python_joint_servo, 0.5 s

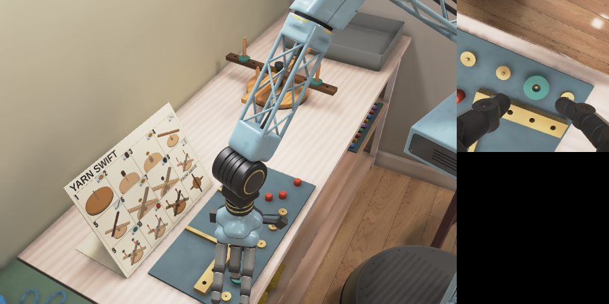R joints -55 51 19 98 -26 36 -37, 313 641 87, 0 -1 -100, -59 81 -1, 54, tips 0 -40 176, 30 123 159, 0 38 178, -30 124 157. Torso joints 580. Base. Camera -171 1125 1006, 55 -52 -65, -69 -73 -1
arm.servo_j([-0.952, 0.896, 0.335, 1.713, -0.458, 0.621, -0.651])
arm.gripper.move(0.054)
arm.move_thumb(0.000, -0.040, 0.176)
arm.move_index(0.030, 0.123, 0.159)
arm.move_middle(0.000, 0.038, 0.178)
arm.move_ring(-0.030, 0.124, 0.157)
torso.move(0.580)
base.move(0.000, 0.000, 0.000)

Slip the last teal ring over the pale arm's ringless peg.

arm.servo_j([-0.964, 0.921, 0.325, 1.704, -0.468, 0.596, -0.642])
arm.gripper.move(0.055)
arm.move_thumb(0.000, -0.041, 0.176)
arm.move_index(0.030, 0.125, 0.156)
arm.move_ring(-0.030, 0.124, 0.158)
